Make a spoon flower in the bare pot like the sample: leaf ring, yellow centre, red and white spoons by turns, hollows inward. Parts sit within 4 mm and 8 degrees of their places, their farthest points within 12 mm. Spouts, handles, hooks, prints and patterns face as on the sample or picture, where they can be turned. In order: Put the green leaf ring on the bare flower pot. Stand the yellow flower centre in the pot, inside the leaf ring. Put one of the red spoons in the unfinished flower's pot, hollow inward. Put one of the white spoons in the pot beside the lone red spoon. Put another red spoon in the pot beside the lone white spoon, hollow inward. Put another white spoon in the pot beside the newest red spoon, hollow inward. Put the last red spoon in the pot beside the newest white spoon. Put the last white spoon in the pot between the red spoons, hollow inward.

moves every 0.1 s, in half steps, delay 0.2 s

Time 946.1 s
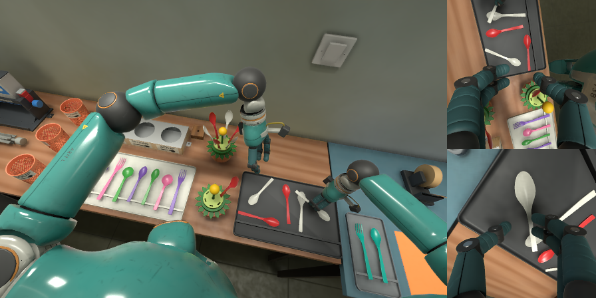C557 R596679307496600500421497439030t500476645i512523646m488523647e610599237 L531629317526591468462479410035t500527646i512474647m488474647e443591326

R494502495 L507500513490482495500
R498500498500498500500
R498500500
hold
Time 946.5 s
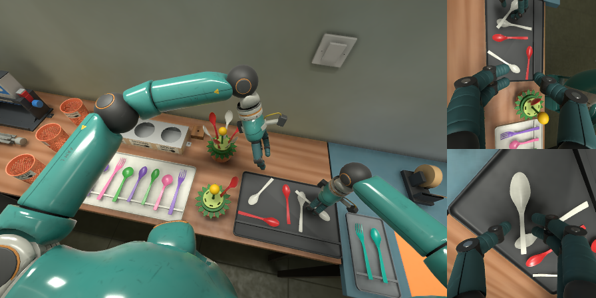C557 R593679305500600500428500431031t500476645i512523646m488523647e610598237 L533629320535587465477472407035t500527646i512474647m488474647e441593327

hold
hold
R502508500t500505500i500495500m500495500
R502516500
R502520498m500495500
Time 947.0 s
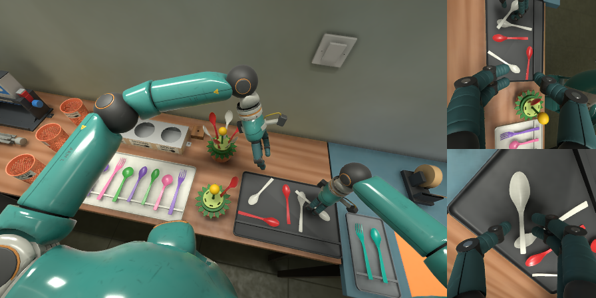C557 R593679305500600500428500430031t500476645i512523646m488523647e610598237 L533629320535587465477472407035t500527646i512474647m488474647e441593327

R500518498t500505500i500495500m500495500
R500514500t500505500i500495500m500495500
R500508502m500495500
R500504500t500505500i500495500m500495500
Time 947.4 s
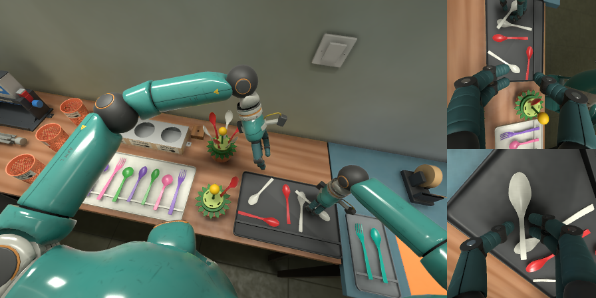C557 R593683305500600500428500430020t500481645i512518646m488518647e610600237 L533629320535587465477472407035t500527646i512474647m488474647e441593327

Rt500504500i500495500m500495500
Rt500505500m500495500
Rt500505500i500495500m500495500
Rt500506500i500495500m500495500
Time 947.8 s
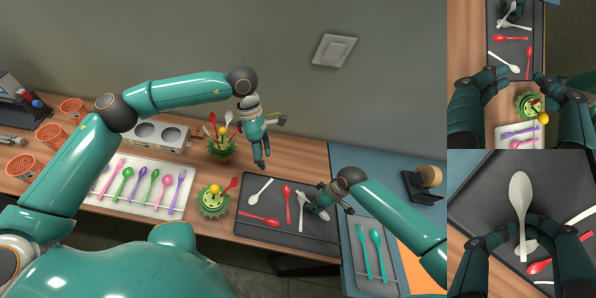C557 R594683305500600501428501431011t500485646i512513647m488512647e610600237 L533629320535587465477472407035t500527646i512474647m488474647e441593327

R498504498t500506499i500495500m500495500
Rt500503498i500499499m500498499
Rt500506497i500497498m500496498
Rt500510496i500495497m500494497
